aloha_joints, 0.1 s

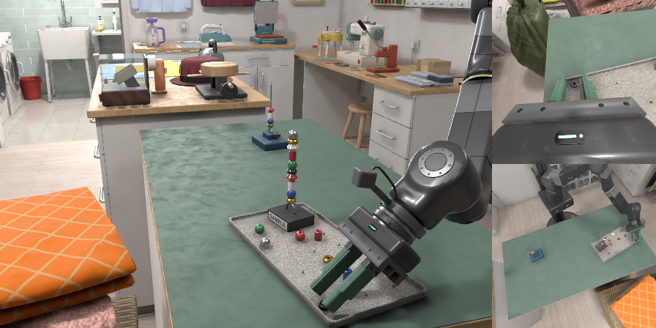R joints -32 69 63 -74 31 -77, 790 303 28, 72 -13 -69, -18 -98 0, 30. Torso joints 434. Base. Camera 1128 736 407, -42 -84 -34, -89 45 0
[-0.555, 1.202, 1.105, -1.285, 0.537, -1.340, 0.27, 0.434, 0.000, 0.000, 0.000]

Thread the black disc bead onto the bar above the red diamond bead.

[-0.551, 1.213, 1.107, -1.307, 0.528, -1.322, 0.27, 0.434, 0.000, 0.000, 0.000]
